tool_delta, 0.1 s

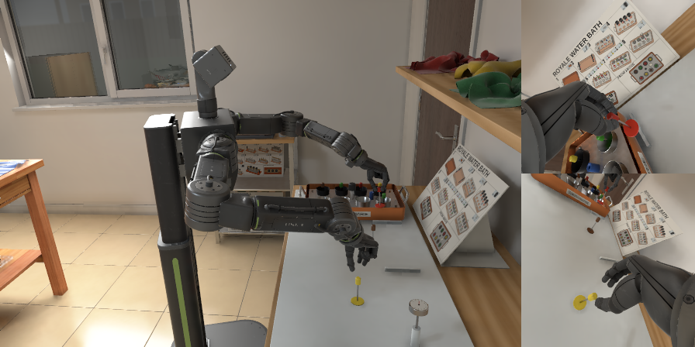R 215 581 860, 0 100 0, 75 0 66, 28, tips 12 19 105, 20 59 105, 5 59 105, -9 33 56, -18 33 50. L 390 554 1282, 16 99 -2, -98 17 14, 7, tips 12 -27 105, 20 -47 106, 5 -47 105, -8 -35 48, -18 -35 43. Base. Camera 709, -2 35 94, 100 6 0

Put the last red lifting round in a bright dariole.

R500500500t500500500m500500500r500500500l500500500 L472563484497500500493t501491498i499504498m500504498r500501501l500500500 B500500500
